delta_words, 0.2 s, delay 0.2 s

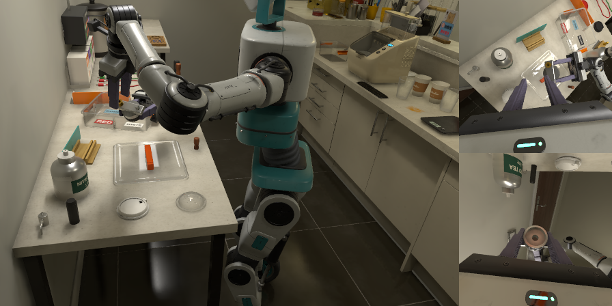R -273 498 1073, -26 -10 -96, 97 0 -26, 58. L -284 412 984, -19 91 37, 32 -30 90, 48. Base. Camera 1521, 4 50 86, 100 -7 0

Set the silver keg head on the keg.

R right 0 tipaway 0 close 10 L down 15 away 31 tipaway 8 cw 5 tipright 11 B500500500
